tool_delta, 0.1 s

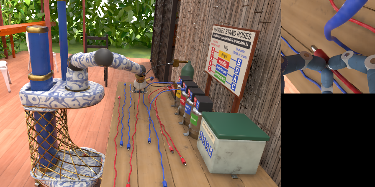R 36 544 1463, 5 79 60, -6 61 -79, 8, tips 0 -13 131, 10 4 133, -11 5 133. Base. Camera 606, 3 36 93, 100 -7 0

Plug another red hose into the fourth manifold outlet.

R517460508501508510492t500504498i490496493m510496493 B500500500
